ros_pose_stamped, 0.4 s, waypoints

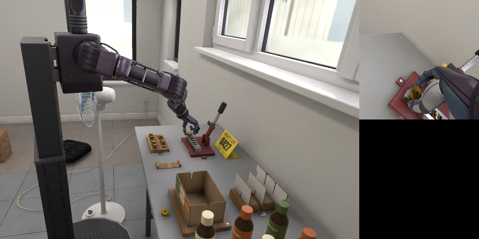R 558 -72 57, 0 0 -100, 98 -19 0, 36, tips 13 16 104, 20 65 105, 6 65 105, -9 34 55, -18 33 50. Base. Camera -94 -1102 612, 46 81 -37, 88 -47 6
pose: {position: {x: 0.5583, y: -0.0717, z: 0.0572}, orientation: {x: -0.771, y: -0.637, z: 0.000, w: 0.001}}
gripper: {position: 0.0365}
thumb: {thumb_x: 0.0128, thumb_y: 0.0158, thumb_z: 0.1044}
index: {index_x: 0.0197, index_y: 0.0649, index_z: 0.1053}
middle: {middle_x: 0.0056, middle_y: 0.0647, middle_z: 0.1049}
ring: {ring_x: -0.0086, ring_y: 0.0340, ring_z: 0.0551}
little: {little_x: -0.0183, little_y: 0.0328, little_z: 0.0496}
base: {forward: 0.0000, left: 0.0000, turn_left: 0.000}

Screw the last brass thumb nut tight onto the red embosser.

pose: {position: {x: 0.5582, y: -0.0717, z: 0.0603}, orientation: {x: -0.746, y: -0.665, z: 0.003, w: -0.002}}
gripper: {position: 0.0359}
thumb: {thumb_x: 0.0128, thumb_y: 0.0146, thumb_z: 0.1043}
index: {index_x: 0.0197, index_y: 0.0632, index_z: 0.1053}
middle: {middle_x: 0.0056, middle_y: 0.0623, middle_z: 0.1048}
ring: {ring_x: -0.0086, ring_y: 0.0340, ring_z: 0.0561}
little: {little_x: -0.0181, little_y: 0.0328, little_z: 0.0496}
base: {forward: 0.0001, left: 0.0001, turn_left: 0.000}
